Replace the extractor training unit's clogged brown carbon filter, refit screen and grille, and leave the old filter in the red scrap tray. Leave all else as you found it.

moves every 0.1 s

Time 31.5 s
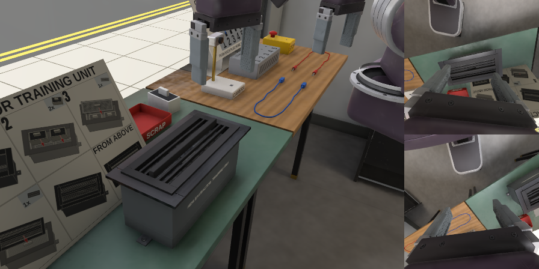C532 R577561449499600500420499441094e625454440 L512557390501600500420501440094e561451381

R501499500 L501499500
B501500503
B503501511
B506503523
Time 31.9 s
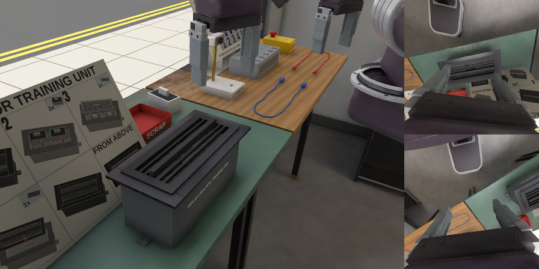C532 R576561448499600500421499439094e624454440 L511557388501600500421501438094e560451381

B509504535
B512506545
B515507554
B517508563
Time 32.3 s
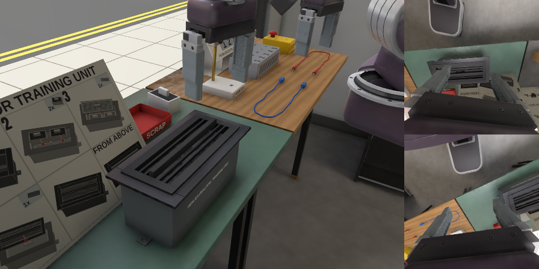C532 R565561444499600500429500430094e614454442 L508557376501600500429501429094e558451375

B518509570
B520510574
R501500500 B521510578
B521510580
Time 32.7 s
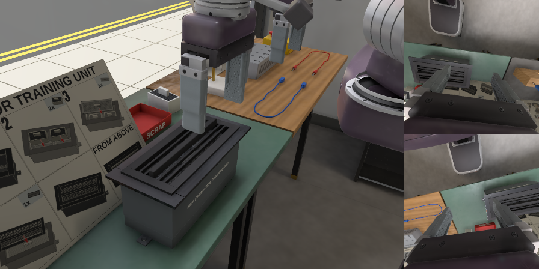C532 R545561432499600500448500414094e595454442 L507557352501600501449501414094e555451365

B521510579
B520510576
B519510573
B518509568
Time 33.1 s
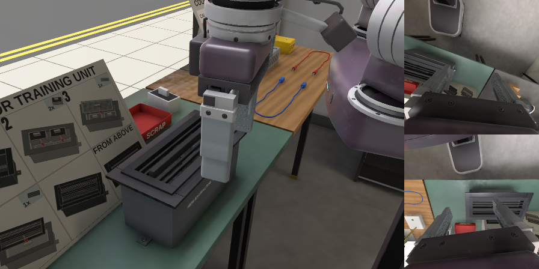C532 R530561417499600500469500405094e576454438 L510557331501600501470501405094e555451354

B516508561
B514506552
B511505541
B508504531
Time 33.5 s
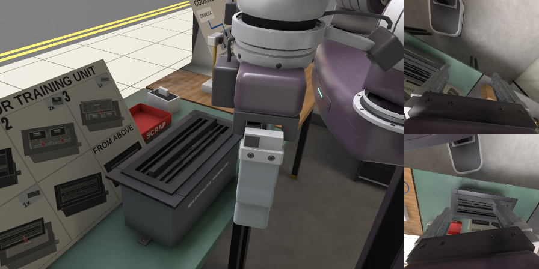C532 R522561405500600500483500401094e564454433 L515557318501600501484501401094e557451346

B505502519
L502499501 B503501508
hold
hold
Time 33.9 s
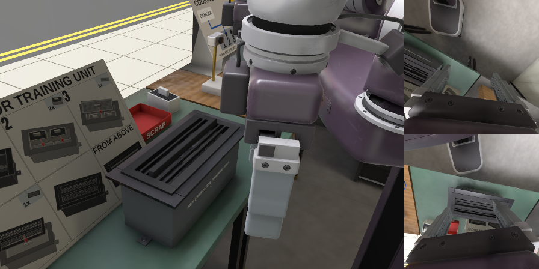C532 R521561404499600500485500401094e561454432 L516557315501600501486501401094e557451344

hold
hold
R497506504500495500460 L491503506500503500460
R493511507500490500460 L482506512500507500460
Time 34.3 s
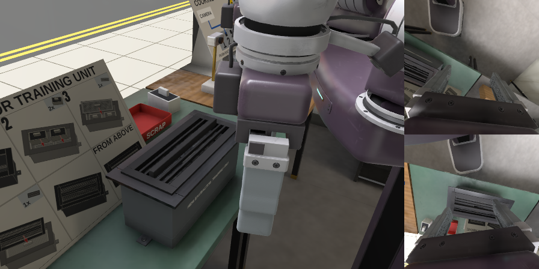C532 R520563404500600500490500400077e560455431 L514558317501600501483501401074e556451344

R491513508500486500460 L477508515500512500460
R492512507500483500468 L476508515500517501475
R493511507500482500500 L476509515500519501500
R494511507500482500500 L477508514500519500500
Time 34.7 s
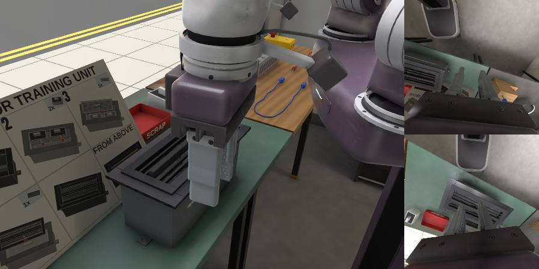C532 R516568407500600500515500401030e555457430 L503562323501600500460501408034e548453343

R494511507500482500500 L477508514500519500500
R494511506499482500500 L477508515500519501500
R493510507499482500500 L477508515500519501500
R494511507500482501500 L477507515500520501500
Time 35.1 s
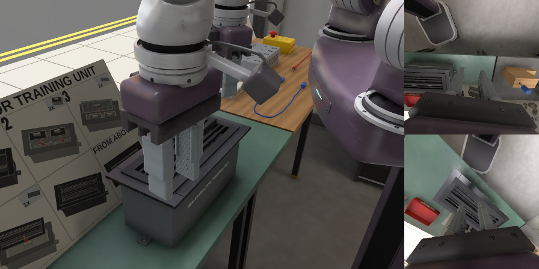C532 R513573410501600499541499409030e550460430 L493566329502600500436501423034e539457343

R494511507500482501500 L477508514500520501500
R494511507500482500500 L477508514500519501500
R493510506500482500500 L477508515500519501500
R494510506500482501500 L477508515500519501500
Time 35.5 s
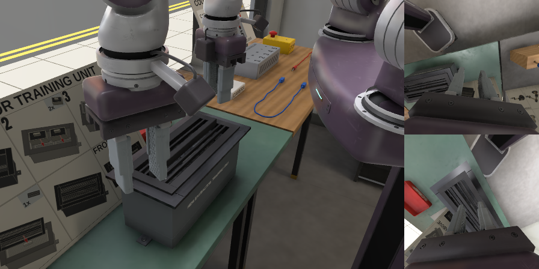C532 R510578412501600500562499421030e546463429 L484569334501600500419501441034e531461345

R494511507500482501500 L477507514501519501500
R494511507500482500500 L477507514501520501500
R494512507500483500500 L477508515500520501500
R493512507500484501500 L476509515500518501500
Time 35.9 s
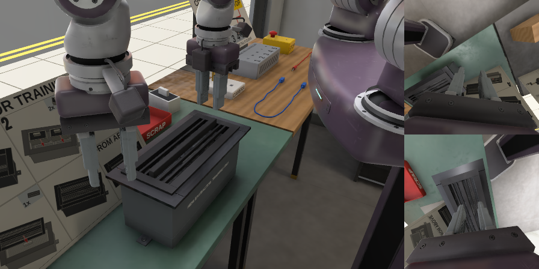C532 R506584415501600500582499443030e541467429 L473574341501600500405501470034e523466347

R492513508500489501500 L479507514500513501500
R492513508500495500500 L483505511500507501500
R496508505 L491503507500503501500
R500502502
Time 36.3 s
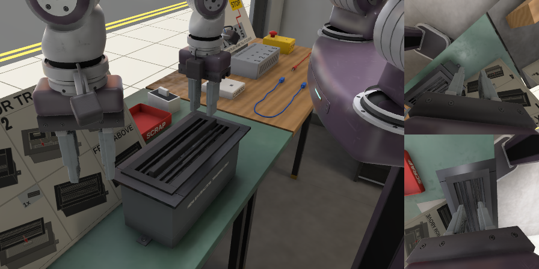C532 R503588417501600500586499450030e536471429 L466576344501600500402501479034e518470349

hold
L502498500
hold
L500499501
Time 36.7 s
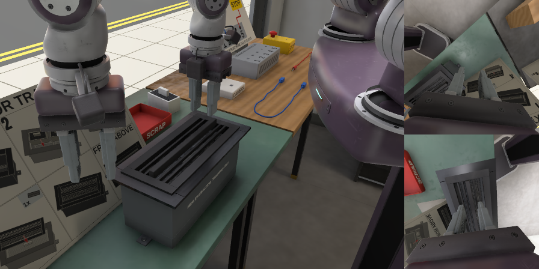C532 R504588417500600500586500449030e536471429 L467576344500600500402500479034e518470349

hold
hold
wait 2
L502498501
R502498501 L503498501
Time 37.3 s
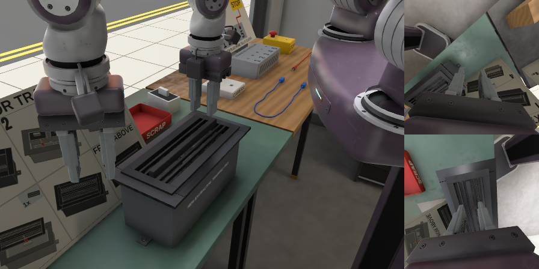C532 R503588417500600500586500449030e536471429 L467576344500600500402500479034e518470349

hold
hold
hold
R497502493
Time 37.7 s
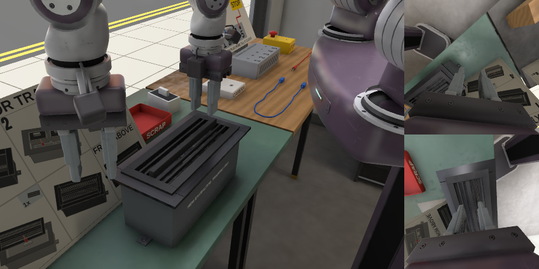C532 R503588417500600500586500449030e537470430 L467576344500600500402500479034e518470349

R492506485
R486510476
R484514472
R486519475
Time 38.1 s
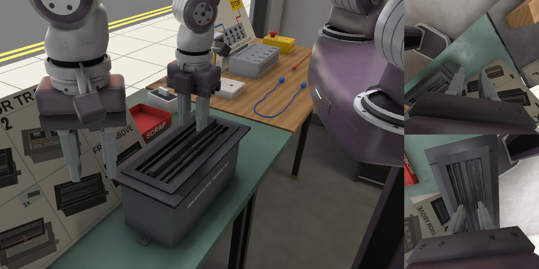C532 R497593406501600500586500449030e532477423 L467576344500600500402500479034e518470349

R491521483
R496518492
R499513498
R501507500
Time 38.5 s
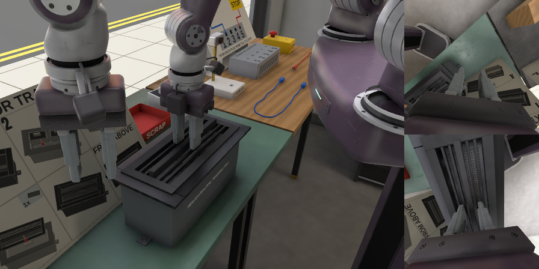C532 R495600403501600500586499449030e528484419 L467576344500600500402500479034e518470349

hold
R501499501500500501500
R501499501500500501470
hold
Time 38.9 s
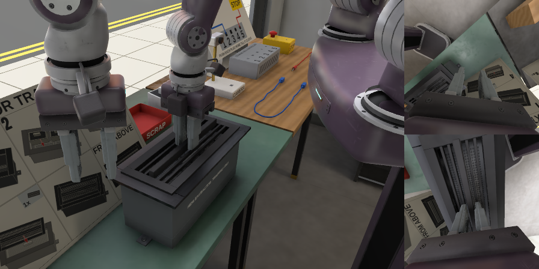C532 R495601403500600500586500449019e528484419 L467576344500600500402500479034e518470349

hold
hold
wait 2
R501489501
R502479504 L502499502
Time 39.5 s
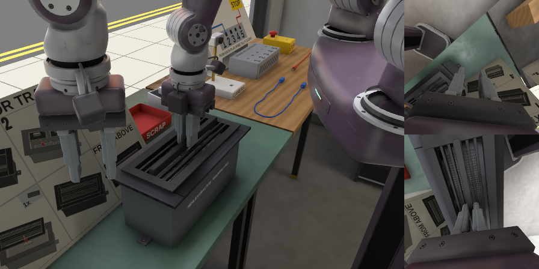C532 R495598403500600500586500449012e529483419 L467576344500600500402500479034e518470349

R507474517500504500500 L506502511500503500500
R514475532500509500500 L510505521500506500500
R520483544500514500500 L514507528500511500500
R522492550500518500500 L516509533500516500500
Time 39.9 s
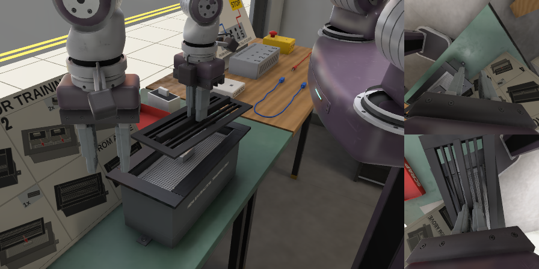C532 R501591417499600499577500437012e534474428 L471579353500600500400500492034e519469353

R523497552501519499500 L516510534500519500500
R522497551501519499500 L515510533500519501500
R523498551501519500500 L516511533501519500500
R523498551501519500500 L516510533501519500500
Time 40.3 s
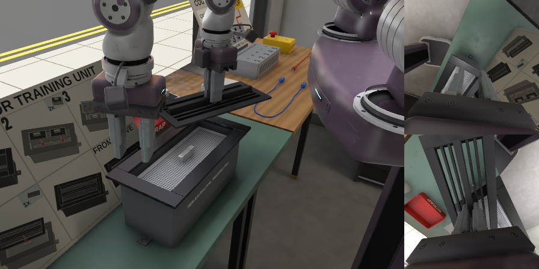C532 R510591439500600499556500417012e537469441 L477584368500600500402500520034e519470360

R523498551501519500500 L516510533500519500500
R523499551501519499500 L516510533500518500500
R523502551501519499500 L516510534501517500500
R521508548501519500500 L515510533501515500500
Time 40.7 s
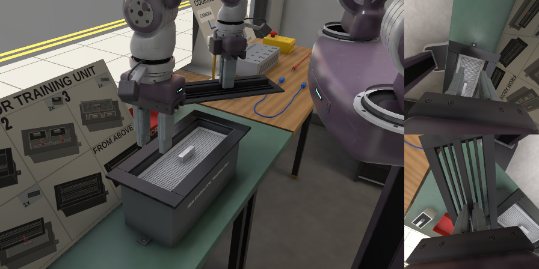C532 R519592461500600499531499405012e540468455 L484588382500600499411500545034e520471369

R516524536501519500500 L513509527501510500500
R511540522501518500500 L510506519
R505549510501512500500 L505503510
R502551502500506500500e464549516 Le501501502
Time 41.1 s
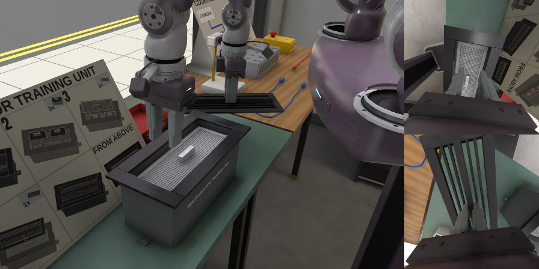C532 R523610470500600500510500400012e532481467 L487591389500600500413500550034e521473375

R501551499e465551513
R502548499e475550508 Le499501499
R502537499
R502526499
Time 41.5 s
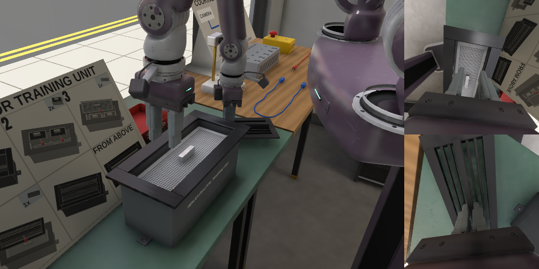C532 R523628470500600500509500400012e520501471 L487591389500600500413500550034e521473375

R501517499
R501511499
R501505499
hold
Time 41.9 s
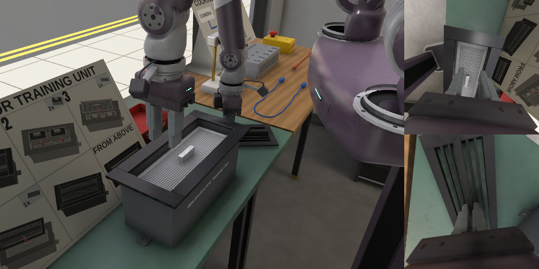C532 R523634470500600500509500400012e519507471 L487591389500600500413500550034e521473375

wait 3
L500500499
hold
hold
L501499499
hold
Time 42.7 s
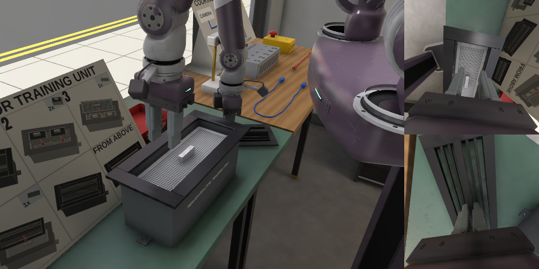C532 R523634470500600500509500400012e519507471 L487591389500600500413500550034e521473375

R500500500500501500512 L502500500
L506504507
R501499499 L511510515
L516517524
